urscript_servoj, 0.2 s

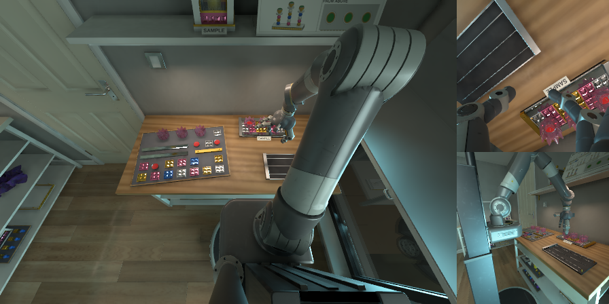R joints 17 26 4 113 -15 48 -74, 539 -113 142, 0 1 -100, 64 77 0, 57, tips 0 -43 176, 30 123 158, 0 38 178, -30 123 158. Torso joints 770. Camera 8 156 824, 53 0 -85, 1 -100 0
servoj([0.2986, 0.4487, 0.0782, 1.9705, -0.2654, 0.8456, -1.2913])
rq_move(159)
set_thumb([0.000, -0.043, 0.176])
set_index([0.030, 0.123, 0.158])
set_middle([0.000, 0.038, 0.178])
set_ring([-0.030, 0.123, 0.158])
set_torso([0.770])

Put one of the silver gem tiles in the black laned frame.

servoj([0.2948, 0.4468, 0.0781, 1.9732, -0.2670, 0.8444, -1.2860])
rq_move(158)
set_thumb([0.000, -0.042, 0.176])
set_index([0.030, 0.124, 0.157])
set_middle([0.000, 0.040, 0.178])
set_ring([-0.030, 0.124, 0.157])
